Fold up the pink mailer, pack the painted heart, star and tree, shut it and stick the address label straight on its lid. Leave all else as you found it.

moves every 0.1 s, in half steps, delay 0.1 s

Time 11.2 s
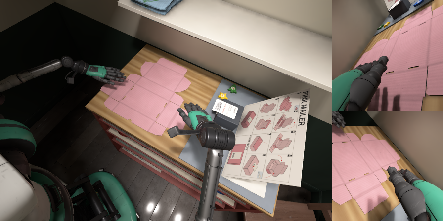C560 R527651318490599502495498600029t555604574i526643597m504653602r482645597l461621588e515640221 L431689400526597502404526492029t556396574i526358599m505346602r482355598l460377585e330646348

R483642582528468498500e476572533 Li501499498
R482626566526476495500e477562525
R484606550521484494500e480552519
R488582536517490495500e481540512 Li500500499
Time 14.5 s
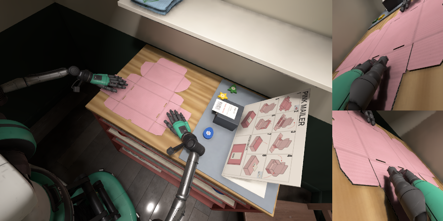C560 R523707339491596525467474591030t555604574i526643597m504654602r482645597l461621588e505664229 L431706401526596502404527492030t556396574i527356595m504346601r482355597l460377585e332646350

R500508497 L497508500i500499501
R500512497 L497508500i499501503
R500512494 L496508496i499501502
R493512484i500499501m501498502 L489508486
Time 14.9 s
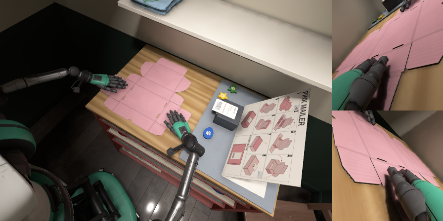C560 R523708338491596526468473591031t555604574i526644596m504655600r482646597l461621588e504665229 L430706401527596502404527492032t556396574i527355595m504345600r482354596l460377585e331647349

R485512470r500499500 L481508471i500501501m501504505
R476510457i501499502m501496504r500499501l500502498 L474508458
R470508451497500500500r501498502 L470506451i501501501r501502503
R468508445m502496505l499502497 L469506447498502504500i501502503m503505506
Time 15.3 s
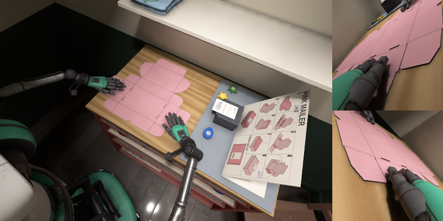C560 R519709332491596527468472591031t555604574i526645595m503656599r482647595l461622587e505668218 L426707395527596503404528492032t556396574i526355595m502344599r482354596l460377585e325652342

R465506442i501497503m502497504r501497503l499502497 L466506444i501503503
R464508441i501498503m502497505r501497503 L465504442i501502502m503506506r501502502
R462508439i501497503m502495506r501497503 L464504441i501501501m503506507r501501501
R462508439496500498500i501497504r501497504 L464506441i501503503m503507508r501501502
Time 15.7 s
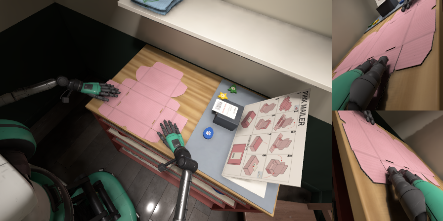C560 R512709320491596527468471591032t555604574i527645595m504656599r482646596l460622587e506670204 L420707384528596503404528492031t556396574i527356596m504345600r482354597l460377585e318657330

R464508441m502496505 L463504444i500503503m503508508r501503503
R468508445m502494506r501497504 L468504448r500503503
R470508448i501497503 L470504451m503508508r500501501
R474508455i500496504m501495506 L474506458i500502503m502508508r500502502
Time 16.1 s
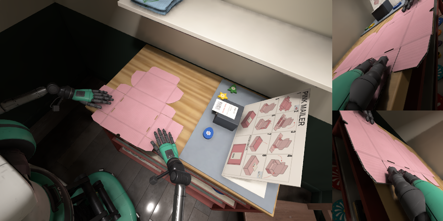C560 R505709309492596528469471591031t555604574i527644597m505655600r483645597l460622587e504668191 L413706372528596503404528492030t556396574i527357597m504346601r483356598l460377585e312659317

R478510465m501494507 L478506468m502508509
R486510480i500498502r500498502 L486506483i500502502r500502502
Ri500498502m501494506 Lr500501501
Rm501494506 L499508499i500501501
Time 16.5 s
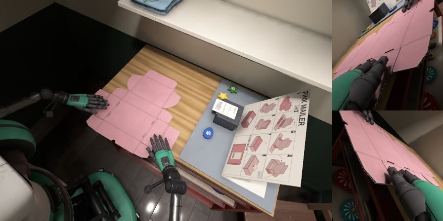C560 R502709303492596528469471590030t555604574i527643597m505654601r482644598l460622587e504667186 L409706367528596503404528492029t556396574i527358598m505347602r483356599l460377585e311659311

L499508499498502504500i500501501
Rm501493507
Rr501499502 Li500500501r500500501
Lr500499500
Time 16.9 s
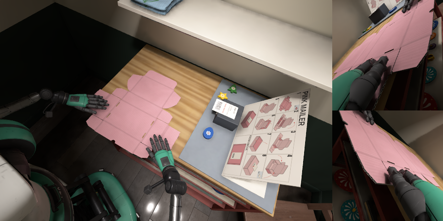C560 R502709303491596528469471590030t555604574i527643597m505654601r482644598l460622586e504667186 L409706367528596502404528492029t556396574i527358598m505347602r482356598l460377585e311659311

R500510497m501493508 L497508500
R500512497r500499501l500501499 L497510500i500500499m501508508r500499499
Rr500499502 Lr500501500
R497514494l500501498 L496510496i500501501r500500499
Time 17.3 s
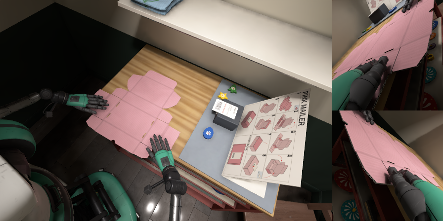C560 R502709303491596528469471590030t555604574i527644597m505654601r482645597l460622586e504667186 L409707367528596502404528492030t556396574i527357597m504346601r482355597l460377585e311659311

R492514483m501492509r500499501l500502497 L492510488498502507500i500500499
R485512473493500498500r501499501 L486510483498504507500r500501500
R481512468m501491509r501498502l500502498 L484508477i501500499m502509509r500501501
R483510470492500500500m501492508r501499501 L485508478i501500499
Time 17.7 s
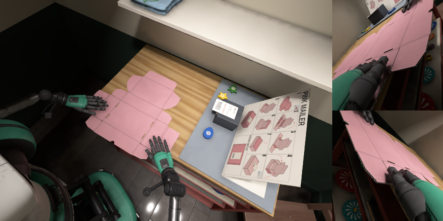C560 R500709300492596528469470591030t555604574i527644596m504655601r482645598l461622586e503666182 L408707364528596502404528493030t556396574i526357597m504346601r482355597l460377585e310659307

R489512480m501492508 L490508487i501500498r500499500
Rm501491509l499501498 Li501500498m503509509r500501502
Rr501499500 Li502499497r500500501
Rr501499500l499500500 Li502498496m503510510
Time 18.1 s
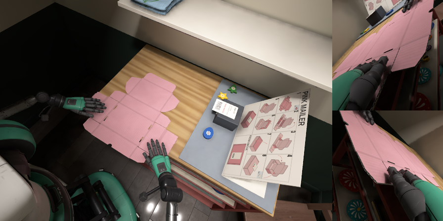C560 R498709297492596528470471591030t555604574i527643597m504654601r482645598l460624584e502665180 L406707362528596502404528493030t556396574i526357597m504346601r482355597l460377585e310659306

R496506496r501499499l500499501 L497502503500502506500i502498495
R485484492490498498500r501500498 L500482511498504504500i502498495r500503503e508514509
R466462488489498497500m502491509r501501497 L505466534499504501500i501496492r500501500e515522524
R430460481483496494500i500501500r500504494 L510474578500504494500i500498497m500507507
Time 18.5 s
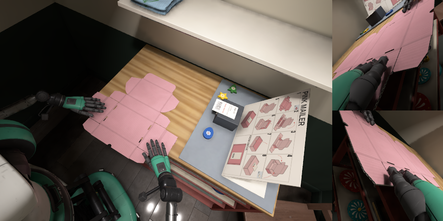C560 R496706296492596526470473591026t555604574i527642599m504649606r483643601l460623585e503663179 L407704364528596501404528495027t556396574i528356597m507352608r483356599l460377585e311662307

R396470471478496494500i500502498m500502498r499503496 L515492615500506489500i499499498m498497497
R382474468478494494500m499507493r499503496 L517504632500508486500m498492493
R386482470479494495500i500502498m499508493 L520508629500508486500m498492492
R413502475483496497500i500502497m499505495 L529512618500508486500i500499498m499495495
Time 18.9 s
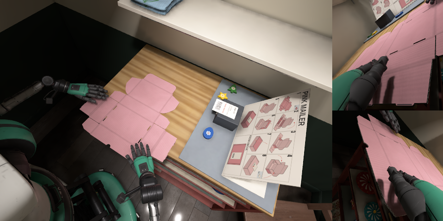C560 R475699290496599512465488593027t555604574i527641600m505650605r483643600l460623585e504663181 L410703388536593499407536499028t556396574i527357597m505350605r482356597l460377585e321665328

R443524483490498498500 L538518604502508487500e568494590
R472536491m500502498 L547526588502506490500
R492536497m500502498 L553534574502506490500
R499534499 L557538564502506490500
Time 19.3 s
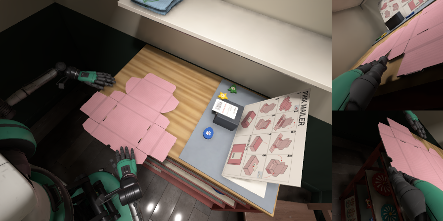C560 R464704286497600506464494593028t555604574i527641600m504653603r483643600l460623585e503667182 L419707409544590496410544504029t556396574i527358599m504347602r482355597l460377585e338666345

R501528499m501501498r500501499 L561536550502506493500
R500518500m501502497r500501498 L560522515
Rm500501499r500501498 L559510481t499500500i500499499m500500499
Rm500499501r500501498 L558508465501500501500i500500499m500500499
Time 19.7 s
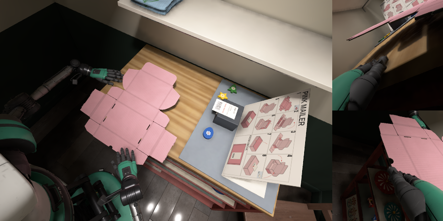C560 R464709286497600506464494593029t555604574i526641600m505655600r483644599l460623585e502668182 L431712416548588495413548508030t556396574i527357597m504346602r482355597l460377585e352670350

Rr499502497 L556510463t499500501i500503503m500501500
Rm500499501r499502496 L556512463i500500498m500500501
Rr499502496 L552512465t500500501m500500501
Rr499502495 L533512477i501499497e500504497
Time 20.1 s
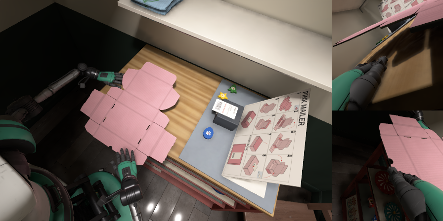C560 R464709286497600506464493593029t555604574i526641600m504654602r483644599l460623585e502668182 L442711409548588495413548508029t554396574i526357598m504346602r482355597l460377585e353672349

Lt501500500i501499497
Rr499501495 Li501499497
R501500501 L502512496t501500500i501499496
Rr500499503 Lt502501500
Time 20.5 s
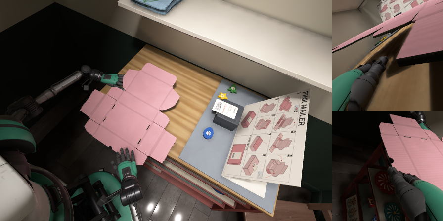C560 R464709286497600506464493593029t555604574i526641600m505654601r482645594l460623585e502668182 L445711408548588495413548508029t556396574i526357598m504347602r482355597l460377585e353672349

Li501499496m500499499
Rr501498504 Li500500501
Rm499499501r501499501 Lt500500501i500501503m500501500
R501500501r501499501 Lm500501501
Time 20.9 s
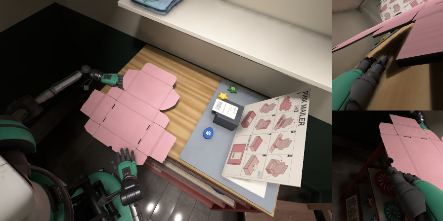C560 R464709286497600506464493593029t555604574i526641600m505654601r482645597l460623585e502668182 L445711408548588495413548508031t556396574i527356595m504346601r482355597l460377585e353671349

Rr500499502 Lt500500501i500501501
Rm499499501 Lt501501501
Lt501501501
R500484503r500500501 L503506500500502500500i500500501
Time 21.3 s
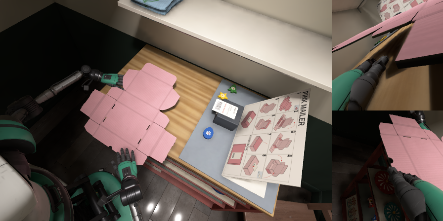C560 R464709286497600506464493593028t555604574i526641600m504653602r483645598l460623585e502668182 L445711407548588495413548508030t557397574i527357597m504346602r482355597l460377585e353671349

R501456504500500500500 L504496502500506500500
R501444521504502502500r500501499 L506494500500506500500i499500500
R497452544510504502500m501500500 L503496500t499500500m500500499
R496474572515508505500m501500500 Lt498499499i500500499
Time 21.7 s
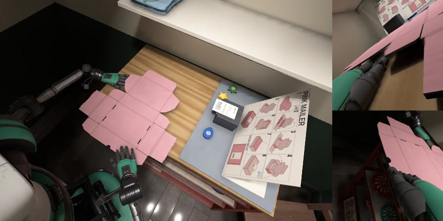C560 R464700290496600508465491593028t555604574i526641600m504653602r483645598l460623585e504668186 L446711408547588493413548510031t557397575i527357597m504347602r482355597l460377585e354671350

R494494599520510506500
R494508616524512508500r500500499 Lm500500501
R494512621525512506500 Lm500500501
R494524602521510505500r500499500 Li500501501m500500501
